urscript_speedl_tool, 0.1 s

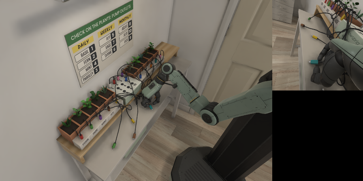R 97 870 710, 5 99 -12, -92 -1 -39, 12, tips 22 34 129, 23 79 131, 8 52 89, -13 49 80. Base. Camera 884, 0 72 70, 100 0 0

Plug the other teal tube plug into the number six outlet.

speedl(in_tool([-0.008, 0.010, -0.007, 0.06, -0.14, -0.57]), a=5)
rq_move(228)
set_thumb([0.000, 0.000, 0.000])
set_index([0.000, 0.000, 0.000])
set_middle([0.000, 0.000, 0.000])
set_ring([0.000, 0.000, 0.000])
set_base([0.000, 0.000, 0.00])
